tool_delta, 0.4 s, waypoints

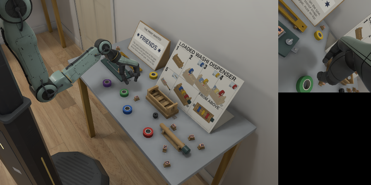R -34 917 1064, 15 95 -28, 89 -1 46, 17, tips 19 30 149, 20 82 150, 8 52 89, -13 49 80. Base. Camera 996, 1 69 73, 100 -1 0

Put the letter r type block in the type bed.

R435496544501483502499t500500500i499499499m500500500r500500499 B500500500
